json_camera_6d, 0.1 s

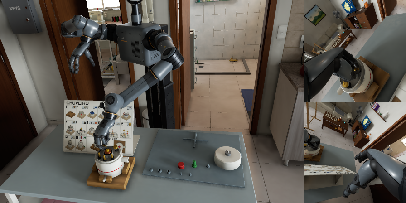R -372 -185 1288, 8 87 48, -66 41 -63, 96, tips 17 -13 122, 29 106 123, 6 107 125, -18 107 121. L -236 210 1157, 9 87 48, 54 -45 72, 9, tips 18 -35 123, 25 -60 124, 6 -61 124, -13 -40 62. Camera 1717, -8 -87 -48
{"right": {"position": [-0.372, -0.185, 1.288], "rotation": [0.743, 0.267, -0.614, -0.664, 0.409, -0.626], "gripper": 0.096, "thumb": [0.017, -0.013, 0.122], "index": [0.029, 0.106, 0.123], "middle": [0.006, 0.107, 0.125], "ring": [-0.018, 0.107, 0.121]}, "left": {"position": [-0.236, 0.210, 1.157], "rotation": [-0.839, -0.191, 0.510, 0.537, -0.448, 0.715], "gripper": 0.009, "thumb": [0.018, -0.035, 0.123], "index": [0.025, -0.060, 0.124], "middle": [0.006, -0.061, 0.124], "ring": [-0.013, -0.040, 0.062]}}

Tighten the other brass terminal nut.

{"right": {"position": [-0.373, -0.185, 1.289], "rotation": [0.743, 0.267, -0.614, -0.664, 0.409, -0.626], "gripper": 0.096, "thumb": [0.017, -0.013, 0.122], "index": [0.029, 0.106, 0.124], "middle": [0.006, 0.107, 0.125], "ring": [-0.018, 0.107, 0.121]}, "left": {"position": [-0.237, 0.209, 1.157], "rotation": [-0.757, -0.262, 0.599, 0.648, -0.413, 0.639], "gripper": 0.000, "thumb": [0.017, -0.047, 0.119], "index": [0.025, -0.054, 0.123], "middle": [0.006, -0.054, 0.122], "ring": [-0.013, -0.040, 0.059]}}
